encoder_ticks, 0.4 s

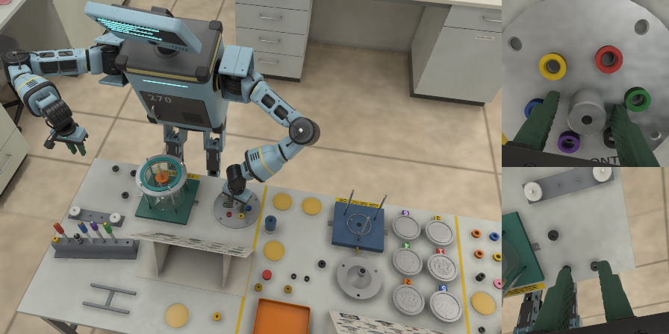R joints 129 60 -105 121 103 -89 60, 389 -276 310, 0 1 -100, -1 -100 -1, 26. L joints 96 62 -122 120 -117 59 -131, 327 307 25, 0 0 -100, -32 -95 0, 52. Torso joints 486. Base. Camera 1203 547 1539, -58 -12 -81, -21 98 0
3513,2732,850,3425,3223,1040,2726,26,3137,2751,658,3418,713,2716,557,52,486,0,0,2048

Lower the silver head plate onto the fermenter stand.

3513,2731,851,3425,3223,1040,2726,26,3137,2751,659,3418,713,2716,561,12,486,0,0,2048
